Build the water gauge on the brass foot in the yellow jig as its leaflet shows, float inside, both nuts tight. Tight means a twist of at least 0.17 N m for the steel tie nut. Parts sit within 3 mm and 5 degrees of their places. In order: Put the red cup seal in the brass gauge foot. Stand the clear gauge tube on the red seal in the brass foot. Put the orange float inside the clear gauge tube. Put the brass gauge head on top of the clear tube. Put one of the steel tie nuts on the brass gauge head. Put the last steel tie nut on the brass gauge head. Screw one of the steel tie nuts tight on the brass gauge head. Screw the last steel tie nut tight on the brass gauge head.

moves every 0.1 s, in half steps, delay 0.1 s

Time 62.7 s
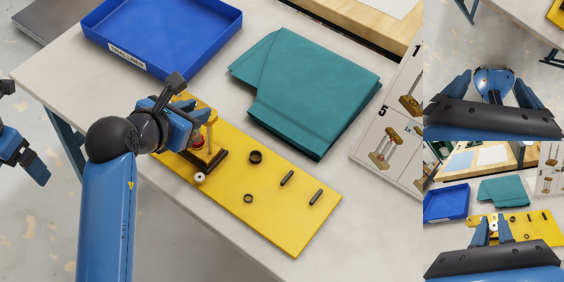C556 R492676386548557567582500442022e463664269 L410699368511599504591491460094e365664299

hold
hold
hold
hold
R504500507
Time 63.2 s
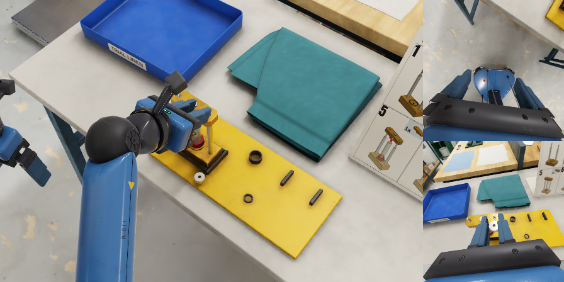C556 R492676386547557567582500443022e463664269 L410699368511599504591491460094e365664299

R510502515
R518504525
R522506532
R519504529
R513502518
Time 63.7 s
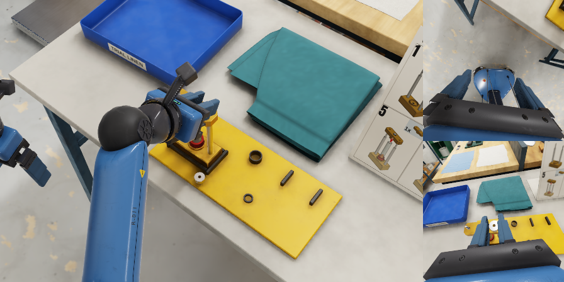C556 R496678392547557567582500442022e463663274 L410699368511599504591491460094e365664299

R506502508
R501506501
R500510497
R500514497
R500516500
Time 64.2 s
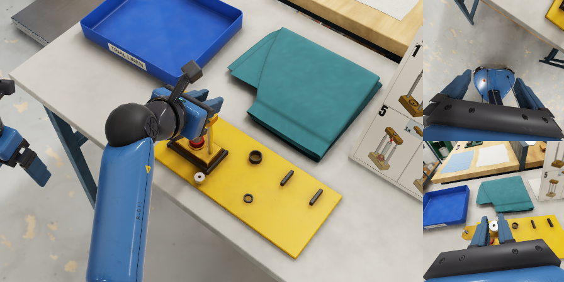C556 R498680394547557567582500443022e464662276 L410699368511599504591491460094e365664299

R500516500
R499510499
R499504499
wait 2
R500500500500500500514
R500500500500500500511
hold
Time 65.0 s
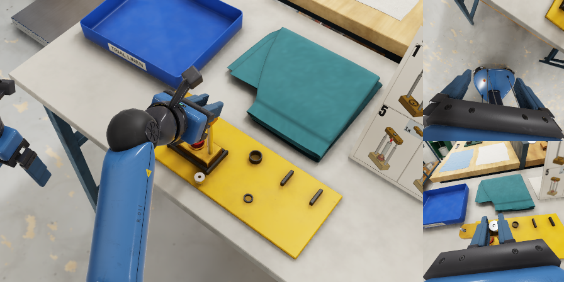C556 R498682394547557567582500443022e464662276 L410699368511599504591491460094e365664299

hold
hold
R500498500
hold
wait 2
R498492496
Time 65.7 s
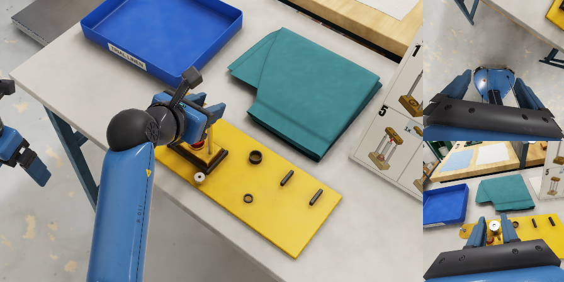C556 R498682394547557567582500443033e464662276 L410699368511599504591491460094e365664299

R494486492
R490492485500496500500
R484502476500492500500
R478524462499490501500
R473542450499488501508
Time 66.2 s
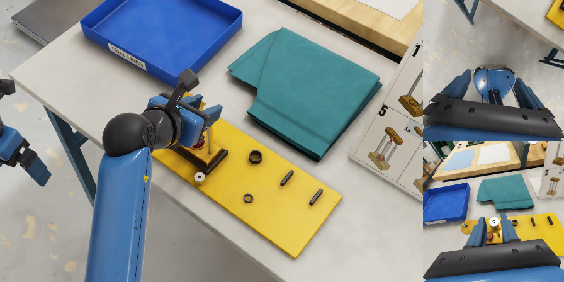C556 R495681391545557569583500445033e463663272 L410699368511599504591491460094e365664299

R476560444499486501500
R479572447500486500500
R485582455500484500500
R491588466499482501500
R500582486499482501500
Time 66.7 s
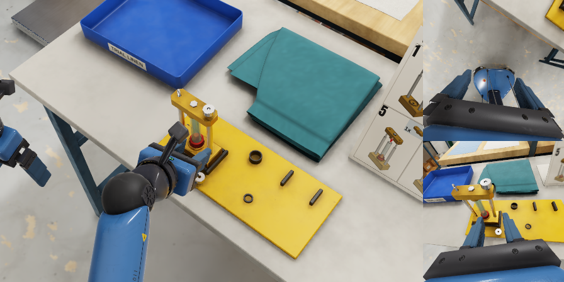C556 R489698377536558573590500456041e462665254 L410699368511599504591491460094e365664299

R501572501499484501500
R503550508499490501500
R503528511
R502510507500498500500
R500502500
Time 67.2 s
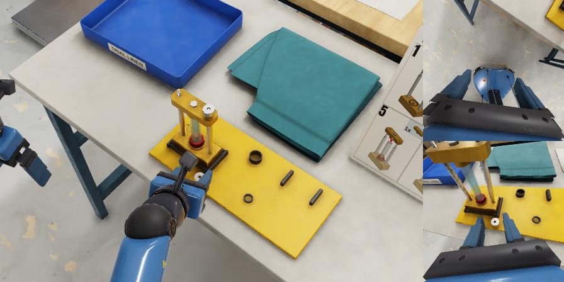C556 R490715377526559576594501467041e462665254 L410699368511599504591491460094e365664299

hold
hold
hold
R502508507499500499496
R505516515
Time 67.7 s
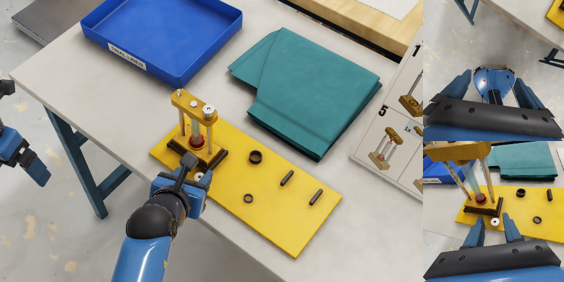C556 R490715377526559577595500467041e462665254 L410699368511599504591491460094e365664299

R506524520
R506528517500500500506
R505524513
R503518508
R500510503
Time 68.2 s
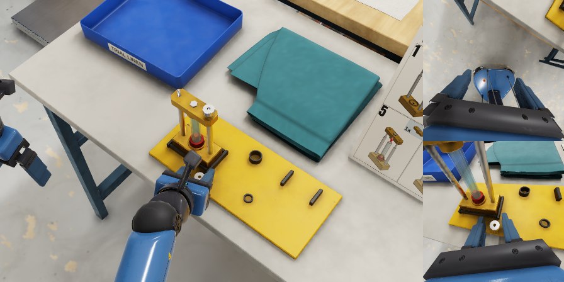C556 R491721381526559576595500468037e463664260 L410699368511599504591491460094e365664299

R500502500
hold
R500500500500500500473
R500500500
hold
hold
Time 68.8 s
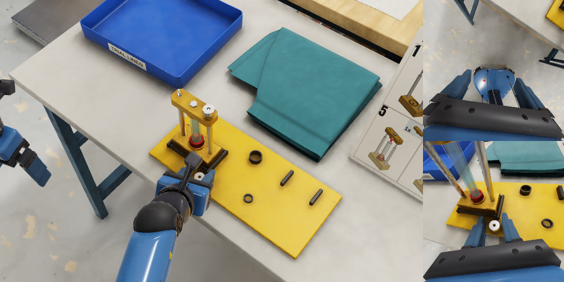C556 R491723382526559576595500468037e463664261 L410699368511599504591491460094e365664299

hold
hold
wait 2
R500490500
R500476500
R494454500
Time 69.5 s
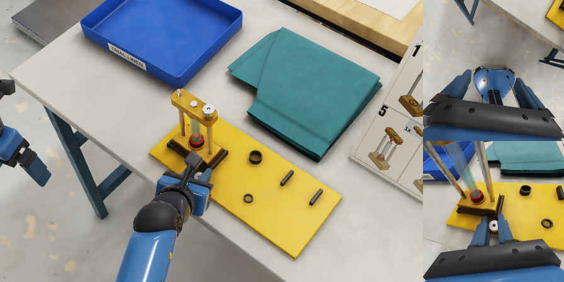C556 R491722382526559576595500468022e463664261 L410699368511599504591491460094e365664299

R489436500
R479422502
R470414505
R468412514
R468414522
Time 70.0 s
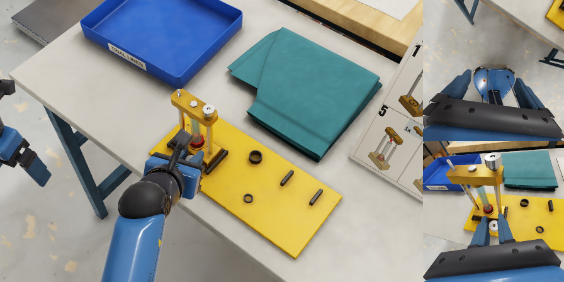C556 R487704382526559576595500468022e462665258 L410699368511599504591491460094e365664299

R473416535
R478422543
R484432548
R491446547
R494462536
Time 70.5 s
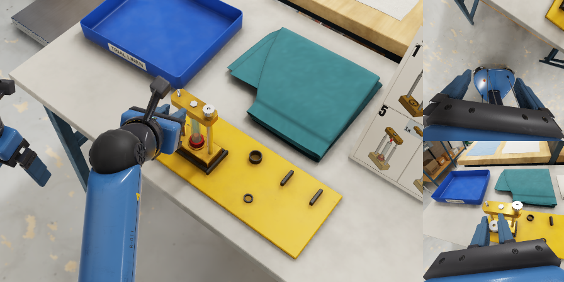C556 R480683392527559576595500467022e463664269 L410699368511599504591491460094e365664299

R496476521
R499488510
hold
hold
hold
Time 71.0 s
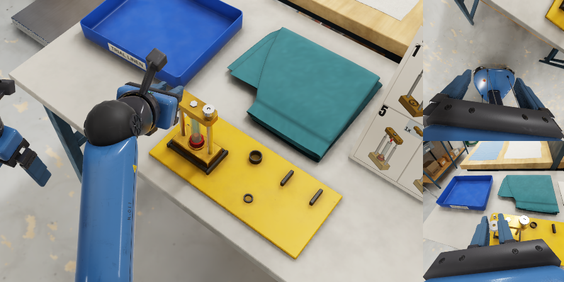C556 R479677397526559576595500468022e463663275 L410699368511599504591491460094e365664299

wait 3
R503500506
R506502514
R509502528
R512504536
R511504532
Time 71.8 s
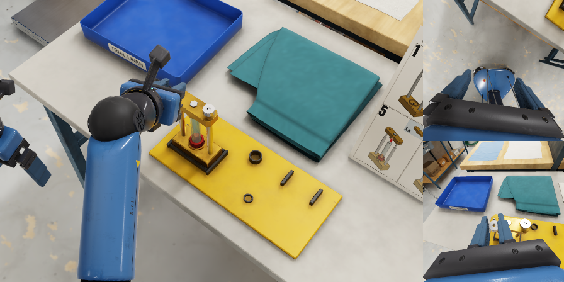C556 R481677401526559576595500467022e463662278 L410699368511599505591491460094e365664299

R508504521
R503504508
R500506500
R500508497
R501512499
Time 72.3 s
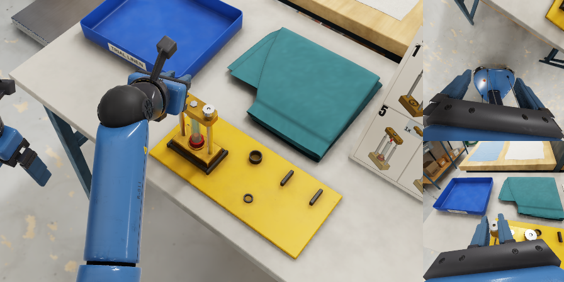C556 R483679406526559576595500468022e463661283 L410699368511599504591491460094e365664299

R500518500
R500518500
R499510499
hold
hold
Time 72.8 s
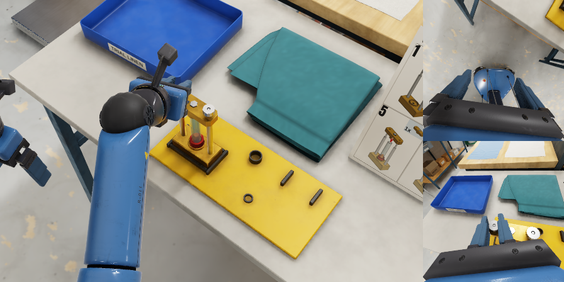C556 R482683406526559576595500468022e463661282 L410699368511599504591491460094e365664299

R500500500500500500515
R500500500500500500511
hold
hold
hold
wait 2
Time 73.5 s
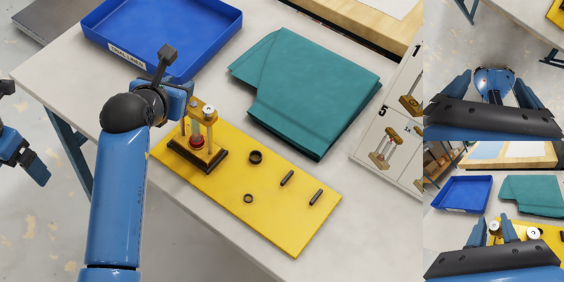C556 R483683406526559576595500468033e463661282 L410699368511599504591491460094e365664299

hold
R501500499493502502500
R501500499486502506500
R500502500473502511500
R499504499461504515500
R498504496451506520500
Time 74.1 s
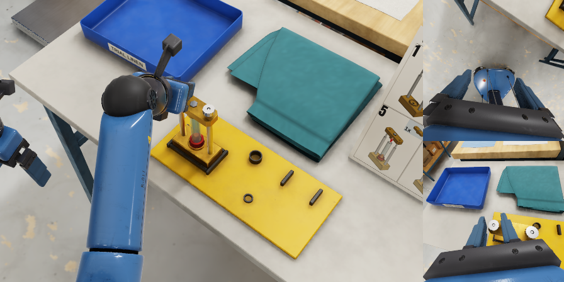C556 R483683405524571566594500466033e464659287 L410699368511599505591491460094e365664299

R497504494445506523500
R497504494443506523500
R498504493443506523500
R498502493448506520500
R498500493457504517500
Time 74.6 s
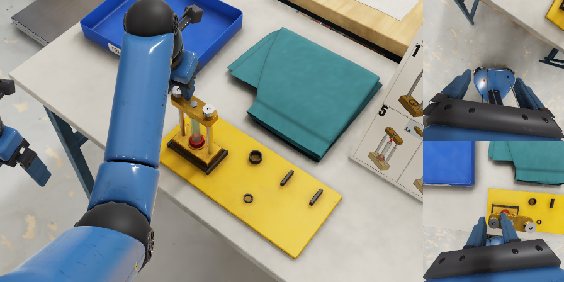C556 R482685404508597521592501460033e468646311 L410699368511599504591491460094e365664299

R498498493469502512500
R498498496482502508500
R499500499492502503500
R499498499
hold
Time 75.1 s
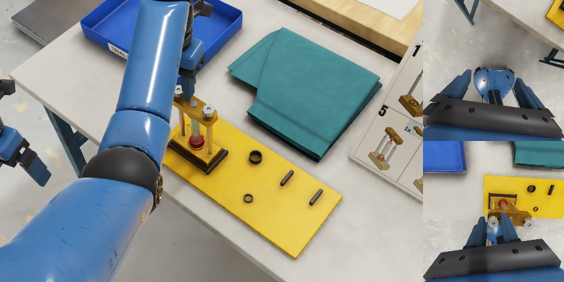C556 R482685403500600500591500458033e471633324 L410699368511599504591491460094e365664299

hold
hold
R499502499500500500477
hold
hold
hold
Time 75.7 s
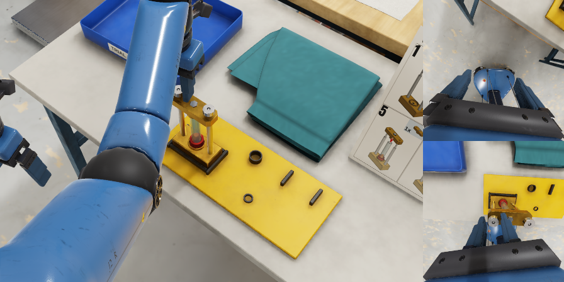C556 R481685403500600500591500458033e471634324 L410699368511599504591491460094e365664299

hold
hold
hold
R500500500500546500500
R500502500500592500500
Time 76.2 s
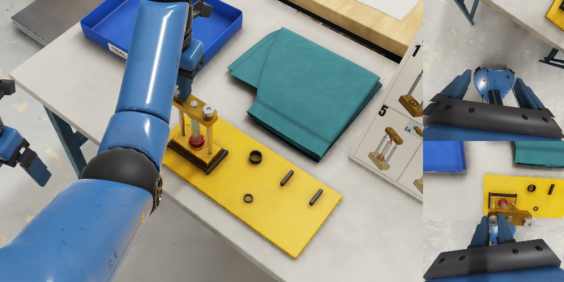C556 R481685403500600500591500458022e471634324 L410699368511599504591491460094e365664299

R500502500500606500500
R501502499500608500500
R501502499500608500500
R501502499500608500500
R500502497500608500500
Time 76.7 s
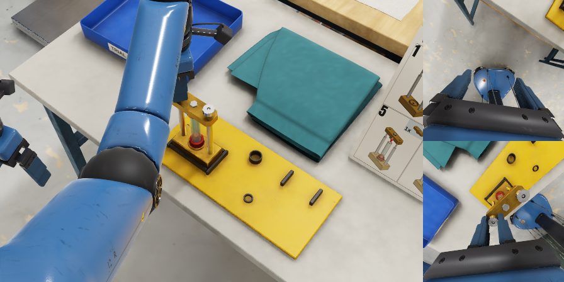C556 R481685403500600500518500402022e471634324 L410699368511599504591491460094e365664299

R500502497500610500500
R500502497500610500500
R500502497500608500500
R500502497500608500500
R500502497500608500500
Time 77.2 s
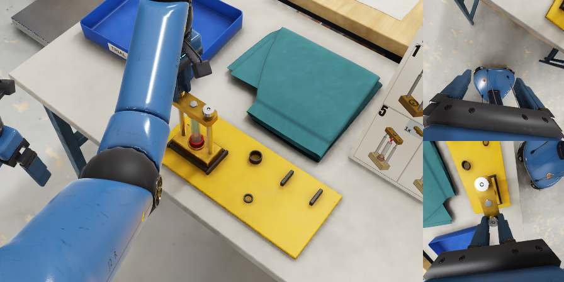C556 R481685403500600500425500434022e471634324 L410699368511599504591491460094e365664299

R501502496500608500500
R500502497500610500500
R500502497500610500500
R500502497500608500500
R500502497500608500500
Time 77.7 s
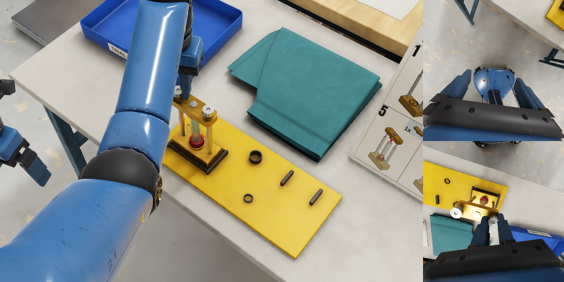C556 R482685403500600501405500531022e471634324 L410699368511599504591491460094e365664299

R500502497499608501500
R500502497499608501500
R498502496500608500500
R497502497500610500500
R497502497500608500500
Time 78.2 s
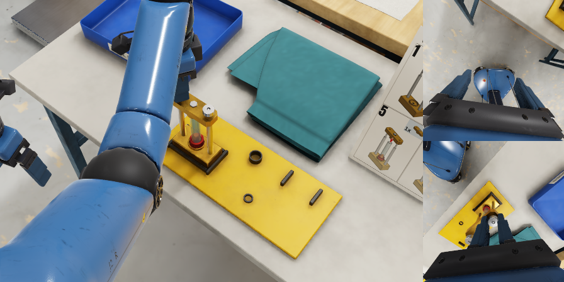C556 R482685403500600501478500597022e471634324 L410699368511599504591491460094e365664299

R497502497500608500500
R499502499499608501500
R499502499499608501500
R499502499500602500514
R499502499500566500509
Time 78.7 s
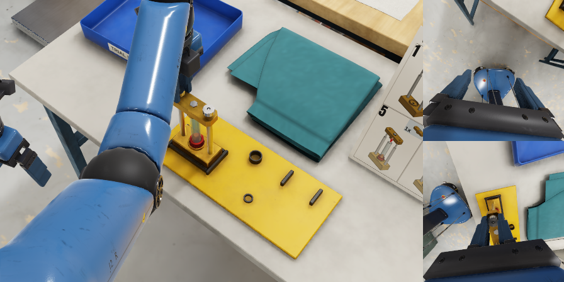C556 R482685403500600500572500569022e471634324 L410699368511599504591491460094e365664299

R499502499500526500500
hold
hold
hold
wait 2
R500498500500454500500
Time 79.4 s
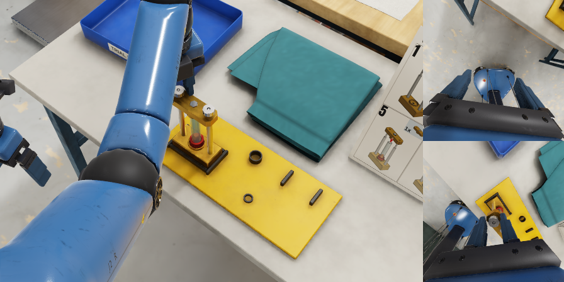C556 R481686403500600500590500544031e471634324 L410699368511599504591491460094e365664299

R500498500500408500500
R500500500500394500500
R500500500500392500500
R500500500500392500500
R500498500500392500500
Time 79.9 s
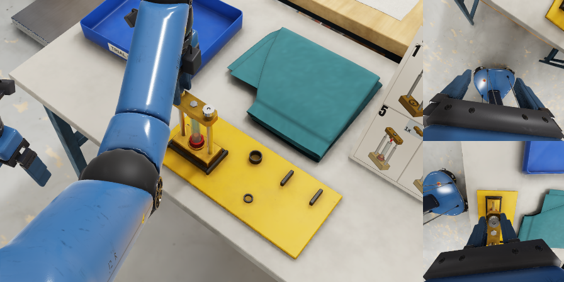C556 R482686403500600500535500594031e471634324 L410699368511599504591491460094e365664299

R500498500500392500500
R500498500500390500500
R500500500499390499500
R500500500499392499500
R499500499500392500500
